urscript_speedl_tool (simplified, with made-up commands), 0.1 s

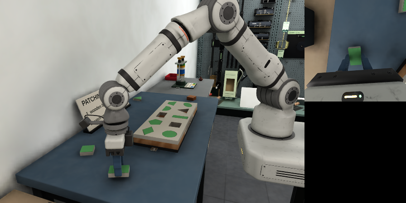R -105 383 535, 0 100 0, -3 0 100, 36. Base. Camera 420, 0 32 95, 100 1 0

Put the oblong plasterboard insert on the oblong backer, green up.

speedl(in_tool([-0.056, 0.114, -0.144, 0.00, 0.00, -0.31]), a=5)
rq_move(180)
set_base([0.000, 0.000, 0.00])
